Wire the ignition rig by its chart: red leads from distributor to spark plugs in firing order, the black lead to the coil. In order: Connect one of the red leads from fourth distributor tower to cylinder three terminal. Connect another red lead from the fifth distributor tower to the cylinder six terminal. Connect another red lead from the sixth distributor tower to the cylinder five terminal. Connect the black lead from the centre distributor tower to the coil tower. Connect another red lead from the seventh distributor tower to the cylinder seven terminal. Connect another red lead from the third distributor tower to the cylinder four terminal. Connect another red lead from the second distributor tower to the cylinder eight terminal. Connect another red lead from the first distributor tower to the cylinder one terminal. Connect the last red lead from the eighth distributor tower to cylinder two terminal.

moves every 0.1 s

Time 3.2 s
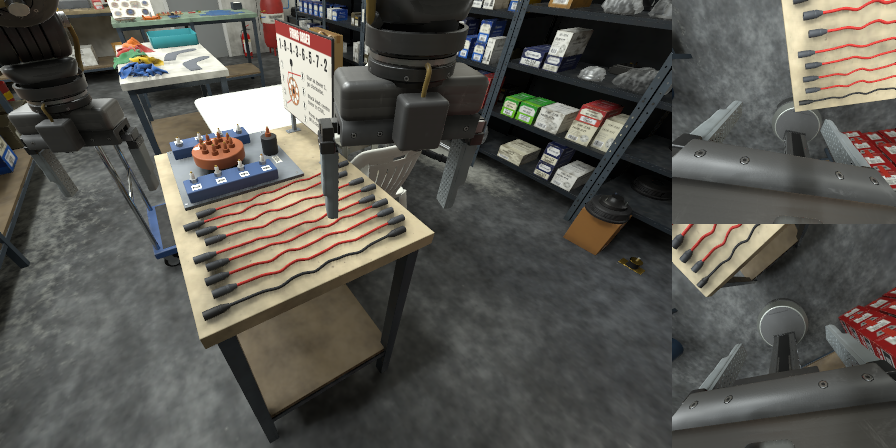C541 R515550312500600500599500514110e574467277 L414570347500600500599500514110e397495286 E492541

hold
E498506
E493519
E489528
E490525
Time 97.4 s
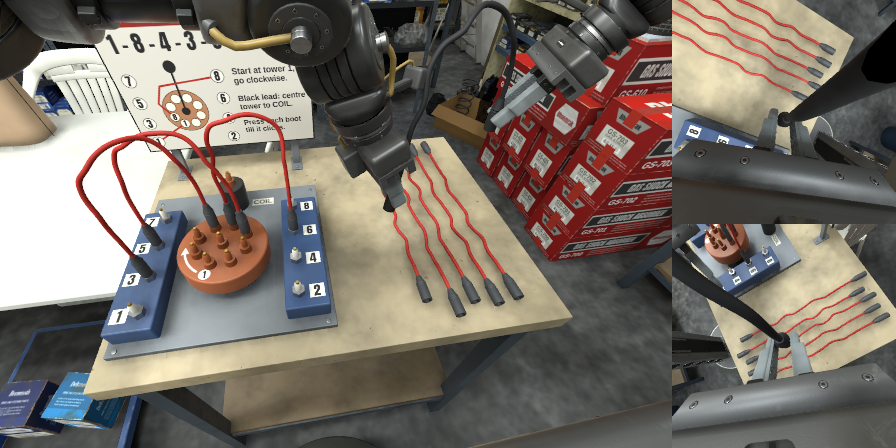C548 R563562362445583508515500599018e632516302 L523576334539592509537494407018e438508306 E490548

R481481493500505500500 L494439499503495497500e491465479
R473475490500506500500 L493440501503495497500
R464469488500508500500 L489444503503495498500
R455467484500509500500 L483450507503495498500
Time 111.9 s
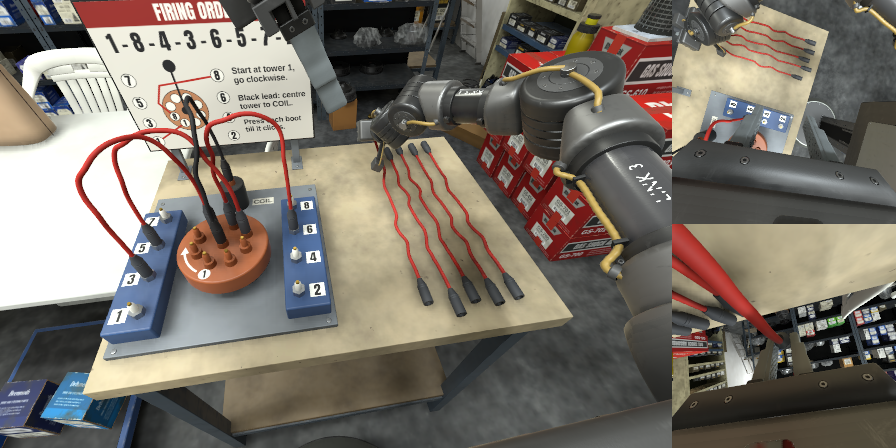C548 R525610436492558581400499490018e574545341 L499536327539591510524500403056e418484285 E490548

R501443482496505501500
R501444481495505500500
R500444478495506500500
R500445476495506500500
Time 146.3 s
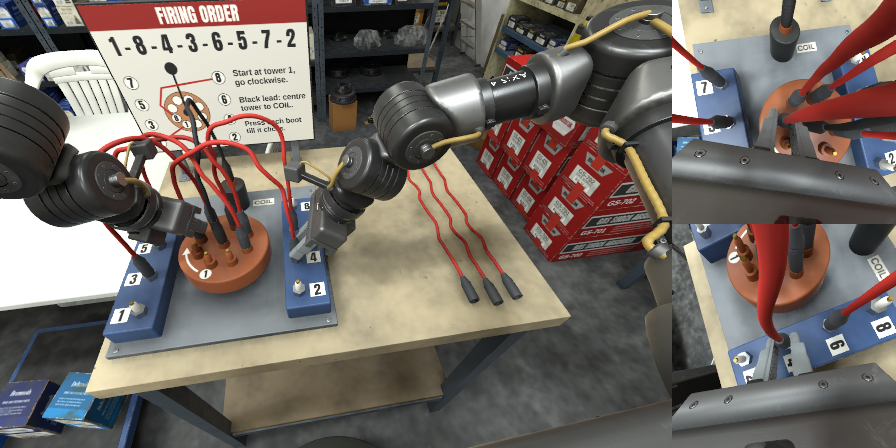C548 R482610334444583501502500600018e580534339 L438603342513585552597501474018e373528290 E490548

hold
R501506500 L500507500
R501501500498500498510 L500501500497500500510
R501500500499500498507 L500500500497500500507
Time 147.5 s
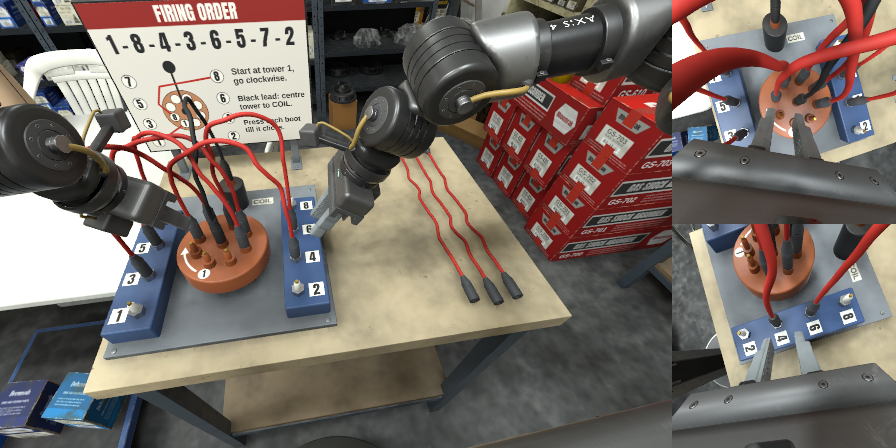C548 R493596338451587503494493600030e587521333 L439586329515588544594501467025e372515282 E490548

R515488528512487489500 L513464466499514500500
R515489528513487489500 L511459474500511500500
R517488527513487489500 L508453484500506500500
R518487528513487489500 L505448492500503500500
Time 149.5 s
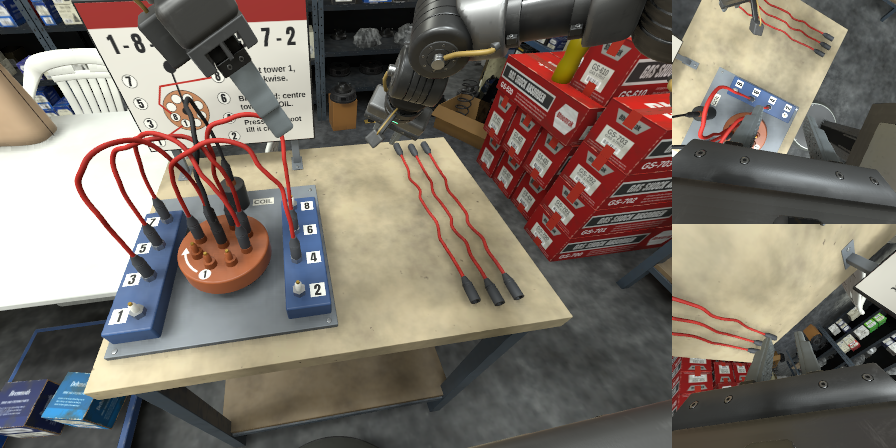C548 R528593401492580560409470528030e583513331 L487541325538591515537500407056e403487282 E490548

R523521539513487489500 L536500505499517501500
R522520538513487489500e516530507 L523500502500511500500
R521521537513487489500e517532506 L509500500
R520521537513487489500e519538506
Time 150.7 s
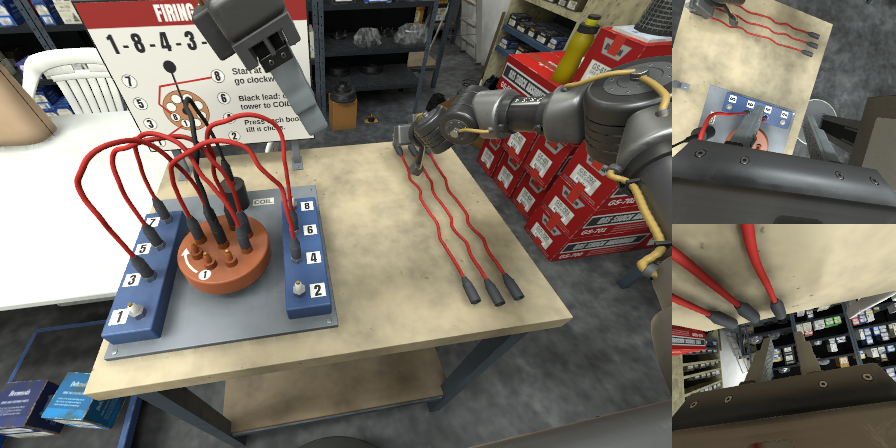C548 R546615436486556582401500483030e593547337 L495541326539591510524500403056e413487286 E490548

R500499499
hold
hold
hold
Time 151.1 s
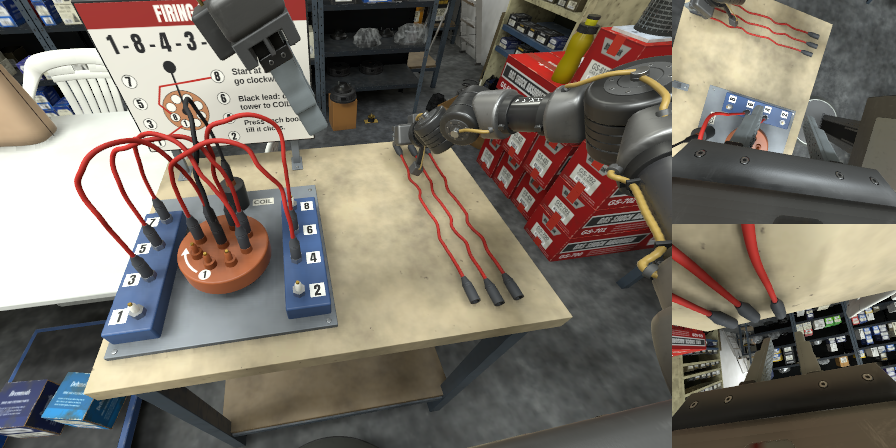C548 R546615436486556582401500484030e593547337 L495541326539591510524500403056e412487286 E490548

L499500500
hold
hold
R498514506500502500500
R497526511500503500500
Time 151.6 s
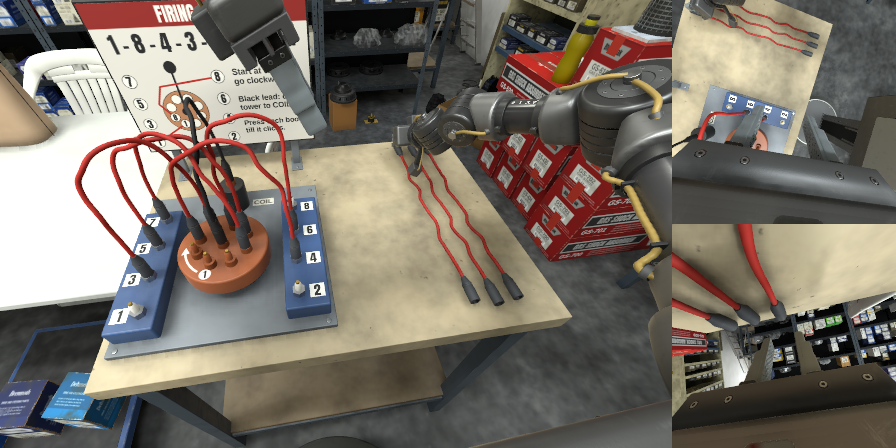C548 R545618438487556582401500485030e592548338 L494541326539591510524500403056e412487287 E490548

R497531509
R499522504e495522501 Le501500500
R501515500e502517499
R501508499
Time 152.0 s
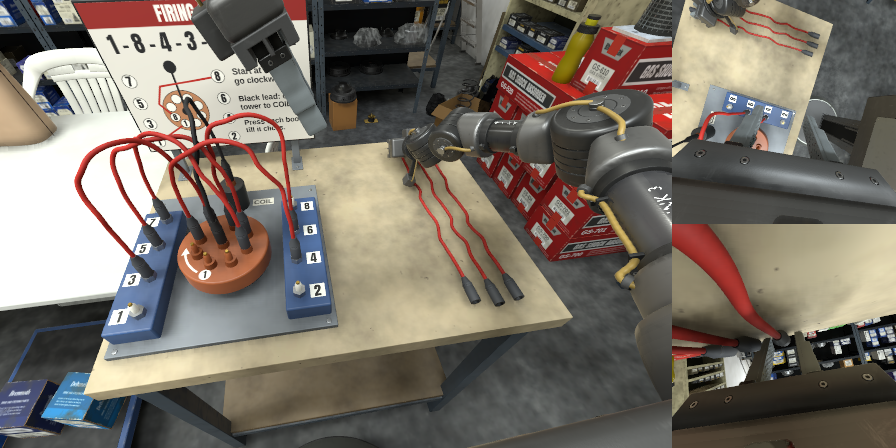C548 R545627440488556582401500486030e588557339 L494541326539591510524500403056e412487286 E490548

hold
hold
hold
R500500500500501500470
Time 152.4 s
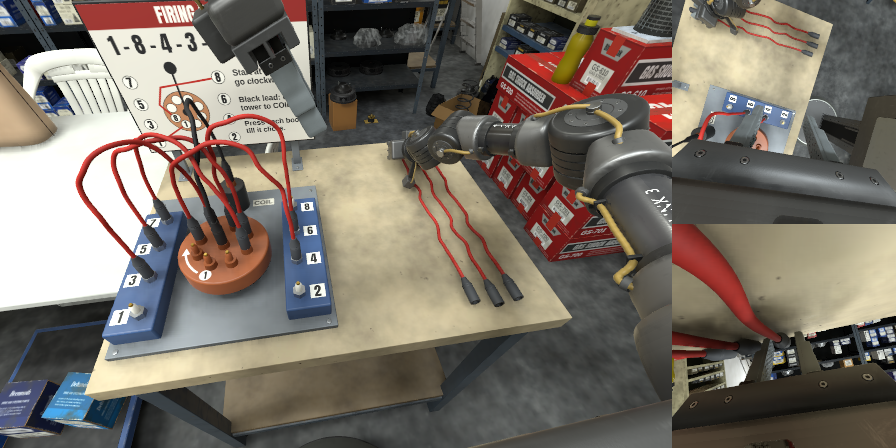C548 R545627439488556582401500486030e588558338 L494542326539591510524500403056e412487286 E490548

hold
hold
hold
hold
hold
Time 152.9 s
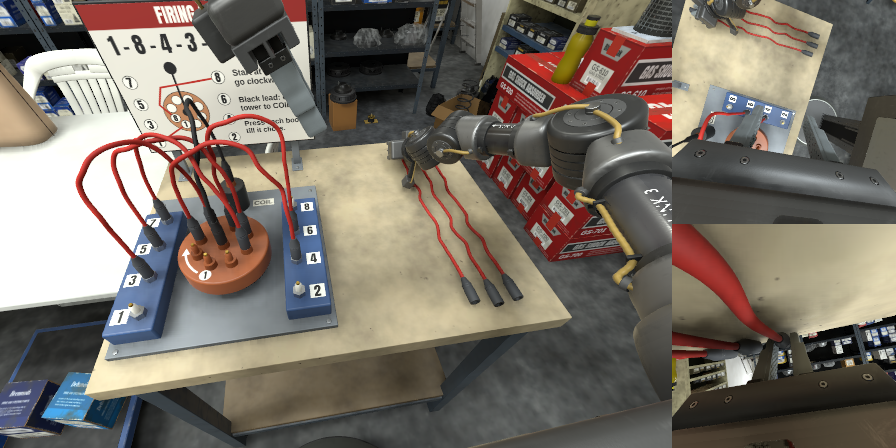C548 R545627440489556582401500487018e588558339 L494542326539591510524500403056e412487286 E490548

R500478495499501500500
R501456490498502500500
R501439487498503500500
R501441484497504500500
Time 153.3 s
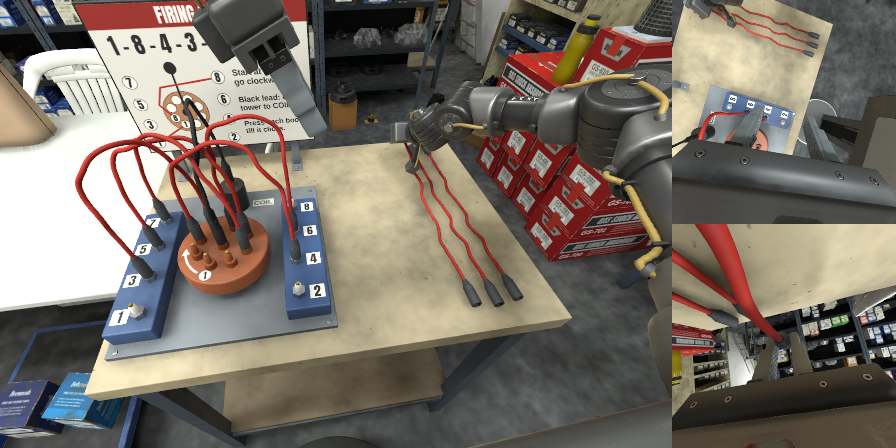C548 R545611436491557581401499490018e592549338 L494542326539591510524500403056e412487286 E490548

R500442483496505501500e506459493
R499443481496505501500e503458492
R499444479495505500500
R499445477495506500500
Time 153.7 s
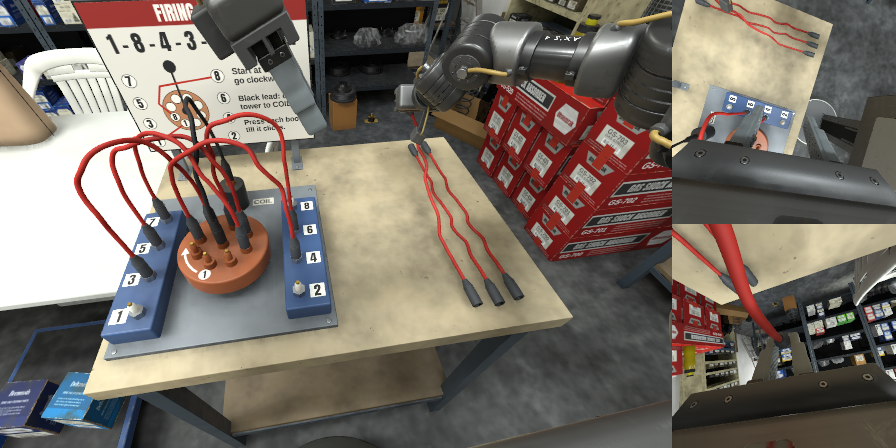C548 R545589428496562579400498496018e594533334 L494541326539591510524500403056e412487286 E490548

R498445475494507501500
R498446474494507501500
R498446474494507501500
R497447473494508500500
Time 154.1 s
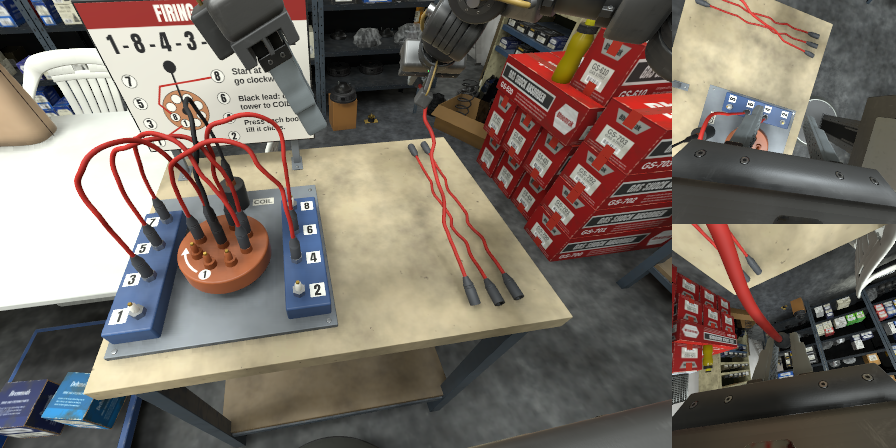C548 R545568418502567574400497505018e592519331 L494541326539591510524500403056e412487286 E490548

R497447471493509500500e480455484
R497448469492509501500e475447478
R498448466491511501500e471443472
R499451463490513501500e467447469
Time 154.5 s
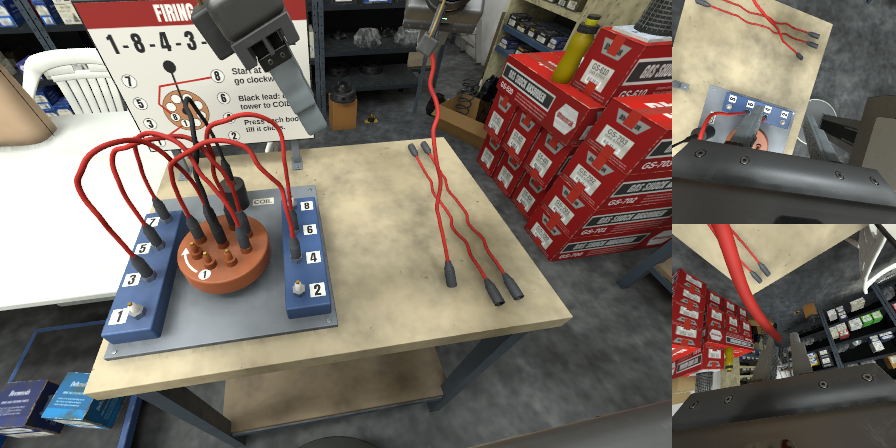C548 R544548406510575566402497518018e584500323 L494541326539591510524500403056e412487286 E490548

R499457462488515502500e463452468
R500466462487515502500e463460469
R501478463487516503500e467469474
R502490466487516504500e473479480
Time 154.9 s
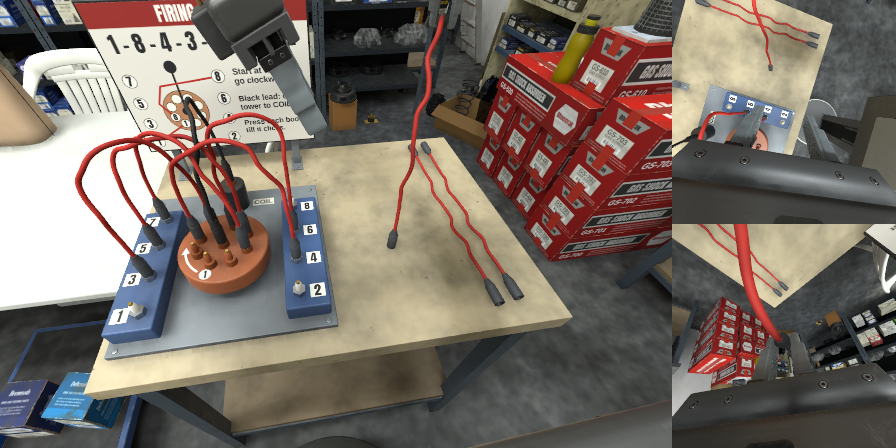C548 R544536391519585550408498539018e571484311 L494541326539591510524500403056e412487286 E490548

R504503469487516506500e481487486
R505513472488516507500e489492490
R505520474488516507500e497497496
R506524476488516507500e504501502
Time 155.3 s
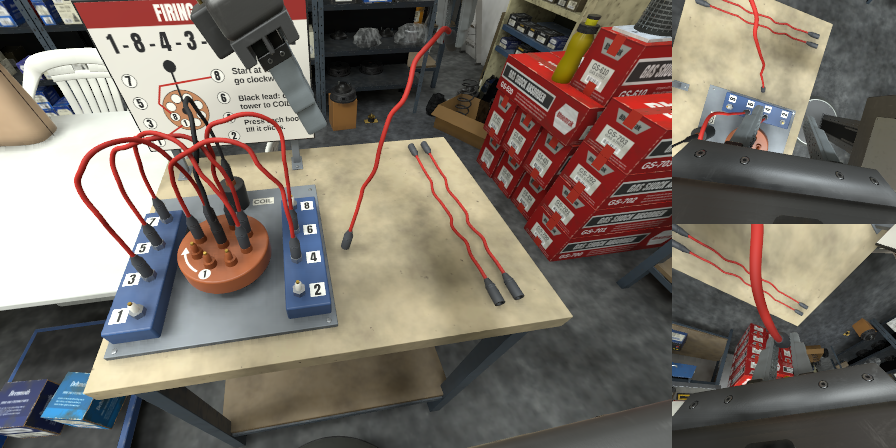C548 R546541380520593531419498558018e566480307 L494541326539591510524500403056e412487286 E490548

R506524478489515509500e510502503
R508524481490515510500e517505504
R511522485491514512500e526508506
R513520489492514513500 L504500500500500501500
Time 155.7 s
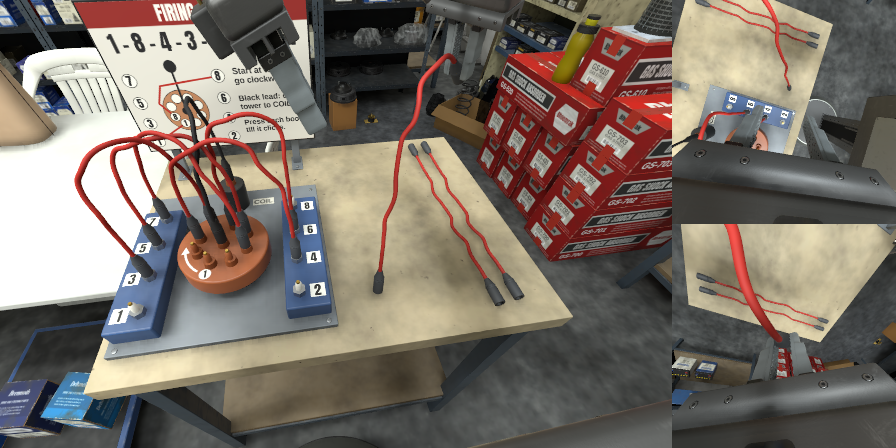C548 R549550373512598515433497574018e573482308 L494541326539591510524500403056e412487286 E490548

R515518492493514514500 L521501504499500504500
R516518494493514514500 L539503508498500508500
R517518495494513514500 L551509510497500511500
R518518495494513515500 L550518509498500511500
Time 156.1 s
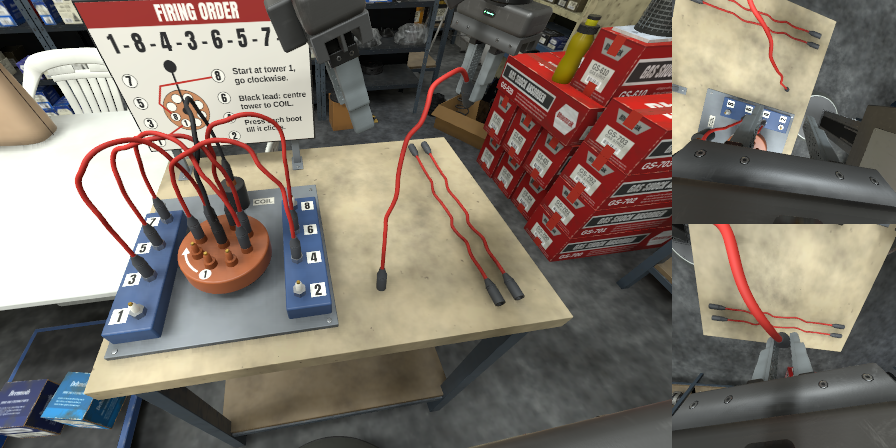C548 R555557371495600506449492585018e588488311 L509543329529595507524499403056e431484288 E490548

R517517494494513515500 L537533507498500508500
R514515494494514515500 L521546505499500504500e527518516
R512515495494514514500 L507554503
R512515496494514514500 L500556501500500500500
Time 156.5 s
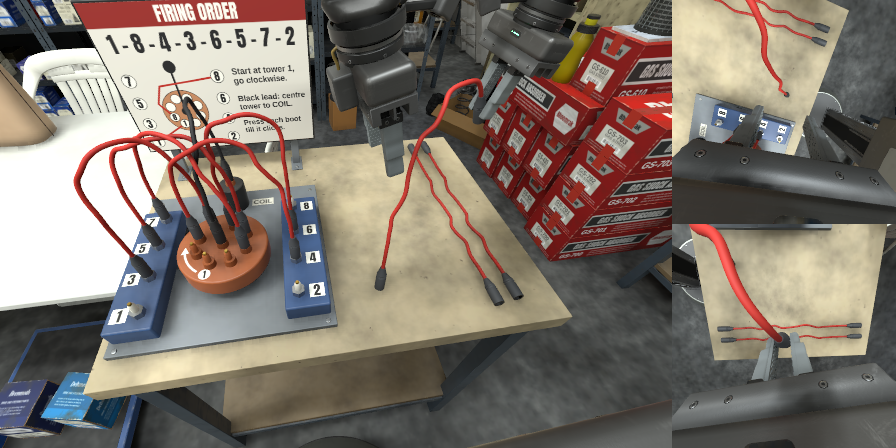C548 R561564369476597501467491594018e605497311 L517561331524597505524499403056e445490293 E490548

R514516496494513514500 L499556499
R516516496494513515500 L501556499
R517516496494514515500 L501556500
R516515496494514514500 L500554500e500529518
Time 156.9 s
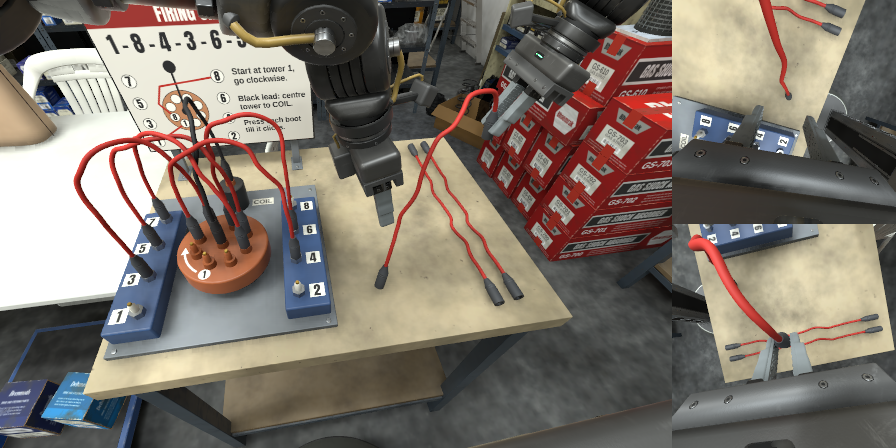C548 R567570367457590500487494599018e620508309 L517584331523597505524499403056e443503303 E490548

R515515496494514514500 L499549499
R514513496495512513500 L499539499
R510509497497508509500 L499523499
L500509500
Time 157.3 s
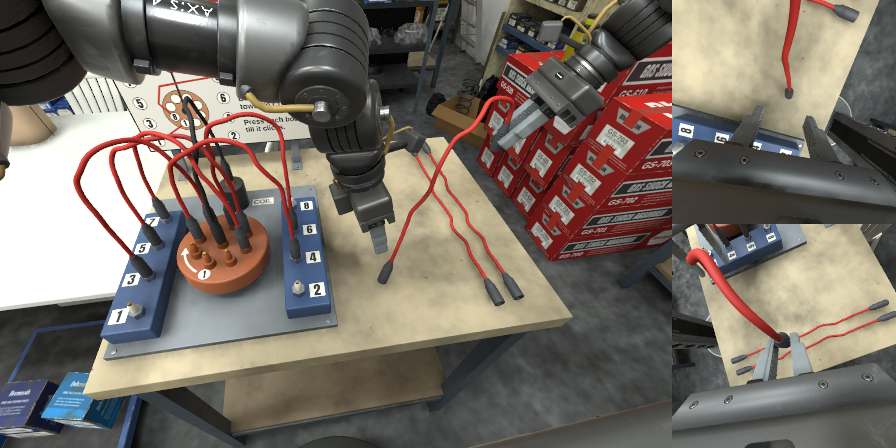C548 R572575366444583501502499600018e631520304 L517597331523597505524499403056e443512308 E490548

R499500500499501501500
hold
R499499500500500500500
hold
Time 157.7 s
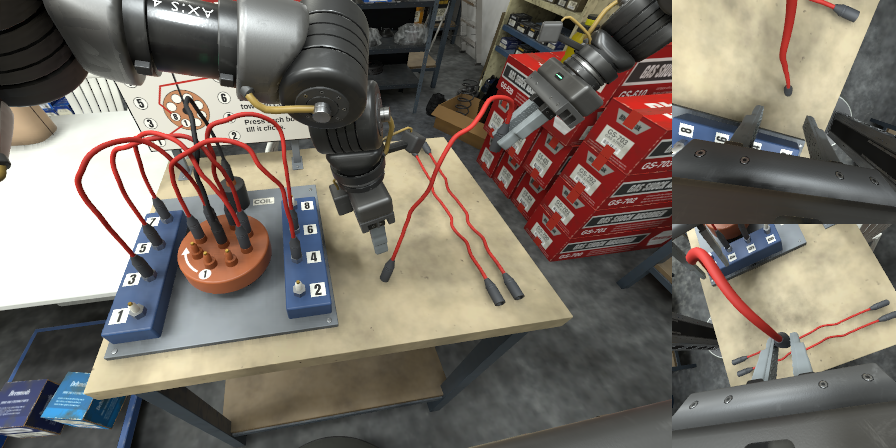C548 R572575367444583501502500600018e632520304 L517597331524597505524499403056e444512308 E490548

hold
R500500499 L501499499
hold
hold
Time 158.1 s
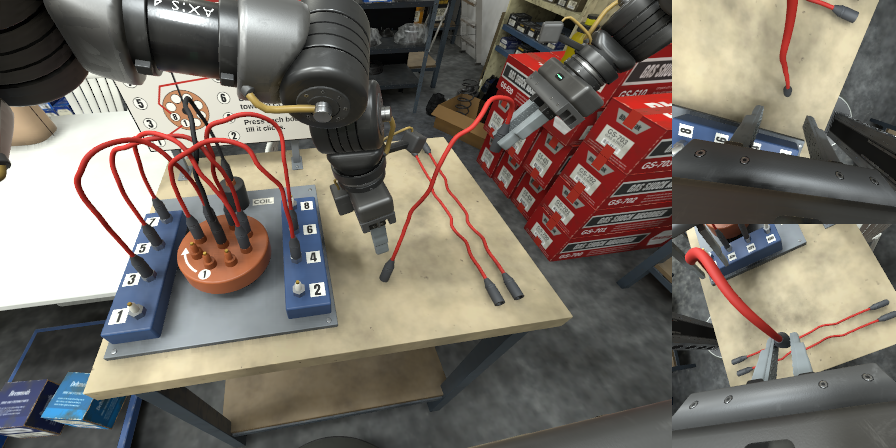C548 R572575366444583501502500600018e632520304 L517597331524597505524499403056e444512308 E490548

hold
hold
L507518501497500498484
L514535501494500496478
L517547502493500495500
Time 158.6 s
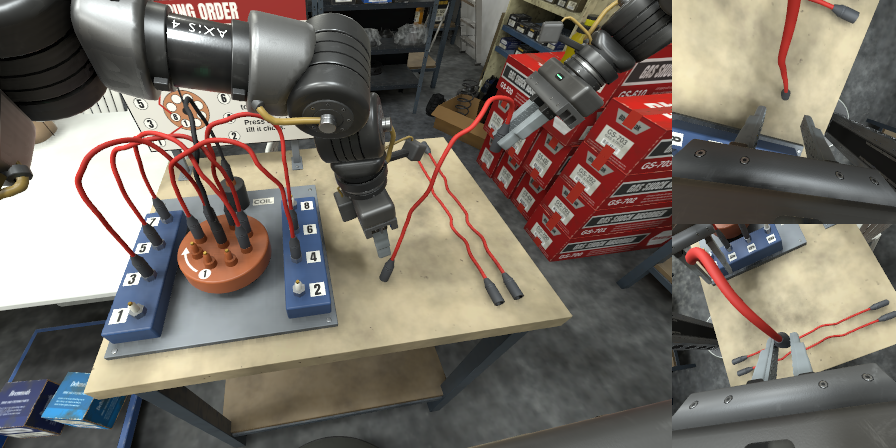C548 R572575366444583502502500600018e632520305 L520603331526597501524495403042e445518311 E490548

L517546502494500496490
L514541500496500497500e513531508
L511534498
L507523498
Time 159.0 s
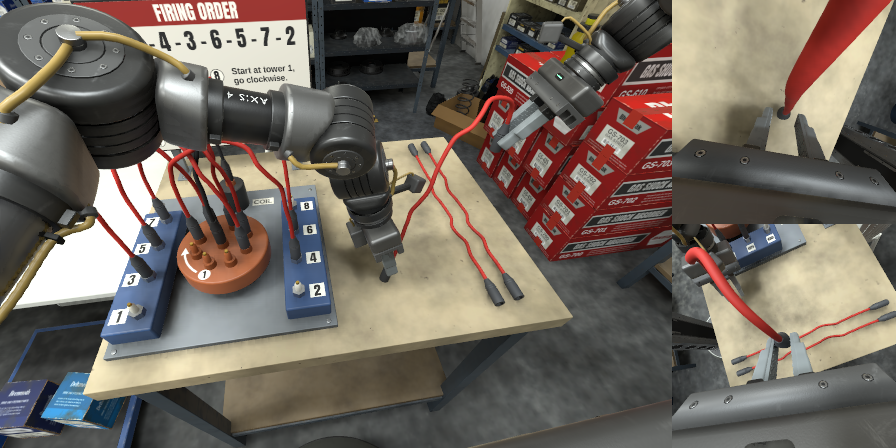C548 R572575366444583501502500600018e632520304 L526620331530595495523488404032e450531314 E490548

L504514499
L501506500
L500502500
hold
L500499500500500500468
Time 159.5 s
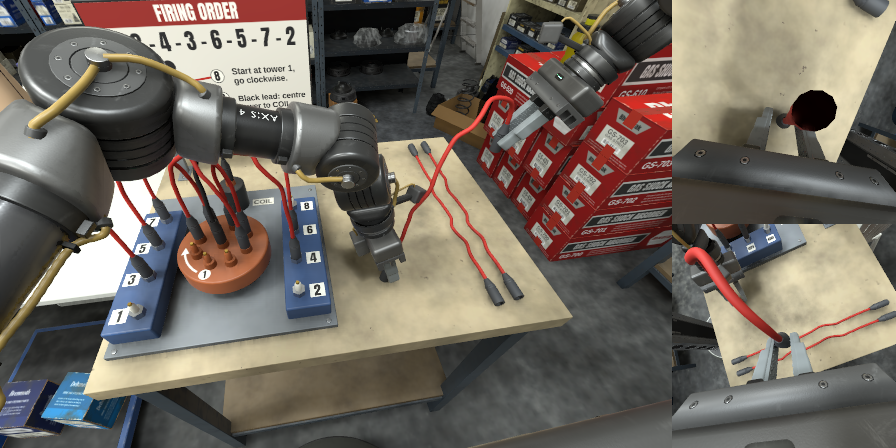C548 R572575366444583501502500600018e632520304 L527624331530595495524488404032e451534315 E490548

hold
hold
hold
hold
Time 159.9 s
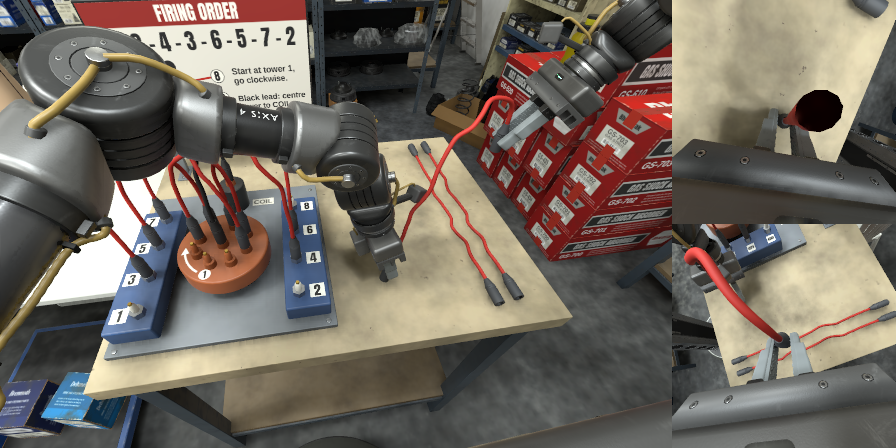C548 R572575366444583501502500600018e632520304 L527624331530595495523488404018e451534315 E490548

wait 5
L499500499
hold
hold
hold
R499499500 L498477498501495500500
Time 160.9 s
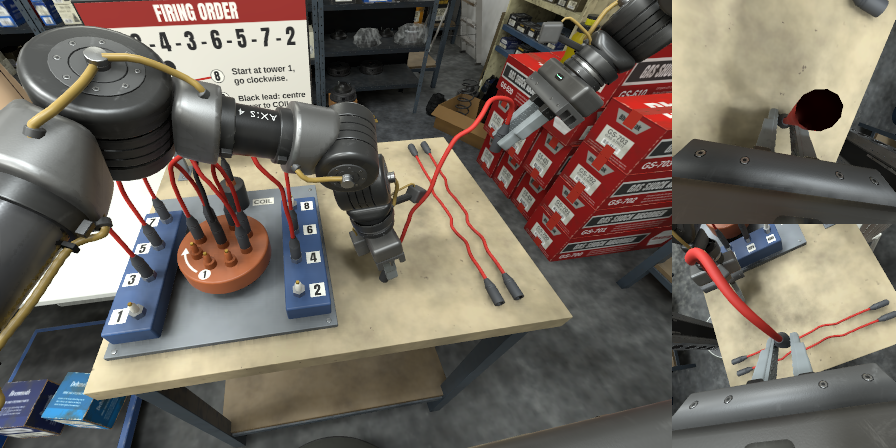C548 R572575366444583501502500600018e632520304 L527623331530595496524488404018e451534315 E490548

L496453496503491499500
R498499499 L495437495504490498500e482458490
L494438494504490498500e484459488
R498500499 L495439494503490498500e486459485
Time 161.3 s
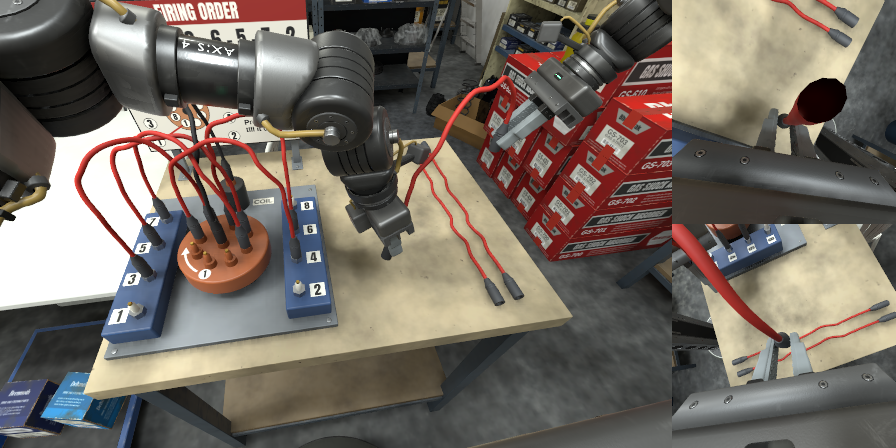C548 R572575366444583501502500600018e632520304 L525600330532595505537492407018e445520312 E490548

R499500500 L495438495503489498500
R499500500 L495439495503489498500
R497499499 L495438495503489498500
R490499498 L494439495503490499500
